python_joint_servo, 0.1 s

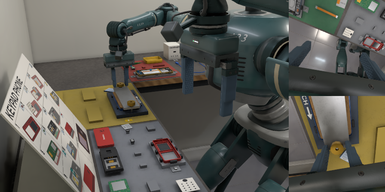R joints 65 103 -66 129 -85 87 123, 281 -418 53, 0 0 -100, 99 -12 0, 36. L joints 137 59 -107 111 121 -104 52, 366 267 248, 0 0 -100, 0 -100 0, 110. Torso joints 275. Base. Camera 699 734 475, -38 -85 -37, -91 42 -3
right.servo_j([1.139, 1.801, -1.150, 2.249, -1.492, 1.513, 2.153])
right.gripper.move(0.036)
left.servo_j([2.399, 1.024, -1.875, 1.929, 2.109, -1.812, 0.906])
left.gripper.move(0.110)
torso.move(0.275)
base.move(0.000, 0.000, 0.000)

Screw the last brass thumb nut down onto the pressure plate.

right.servo_j([1.156, 1.797, -1.163, 2.250, -1.496, 1.520, 1.642])
